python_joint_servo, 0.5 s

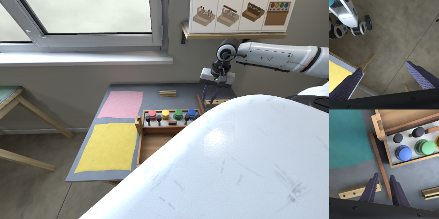R joints 85 106 -90 122 -95 86 -99, 283 -500 138, 2 -7 -100, 90 43 -2, 33. L joints -10 109 21 121 112 -89 36, 341 371 262, 0 0 -100, 0 100 0, 128. Torso joints 349. Base. Head -42 50. Camera 127 -51 554, 48 -43 -77, -67 -74 0
right.servo_j([1.482, 1.842, -1.562, 2.121, -1.664, 1.499, -1.727])
right.gripper.move(0.033)
left.servo_j([-0.167, 1.903, 0.365, 2.110, 1.947, -1.557, 0.625])
left.gripper.move(0.128)
torso.move(0.349)
base.move(0.000, 0.000, 0.000)
head.move(-0.733, 0.874)

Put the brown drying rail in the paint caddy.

right.servo_j([1.421, 1.833, -1.627, 2.007, -1.638, 1.371, -2.162])
left.servo_j([-0.168, 1.904, 0.365, 2.109, 1.947, -1.557, 0.625])
